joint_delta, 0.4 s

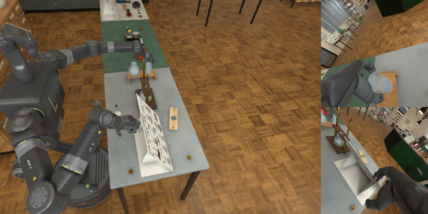R joints 92 66 -71 124 81 -75 34, 423 -219 328, 0 0 -100, 91 42 0, 62, tips 15 8 124, 24 85 125, 6 85 125, -10 40 66, -22 39 59. L joints 71 51 -67 52 54 -56 38, 627 536 143, 0 -1 -100, -85 -53 0, 69, tips 15 -5 124, 24 -90 126, 7 -88 126, -10 -40 66, -21 -39 59. Torso joints 309. Base. Camera 449 -740 1101, 16 64 -76, 98 -17 6

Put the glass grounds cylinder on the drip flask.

R502500501500502498500501t500500500i500499500m500500500r500500500l500500499 L512504466498517514509487t500494500i500507500m500508500r500500500l500500500 T499 B500500500
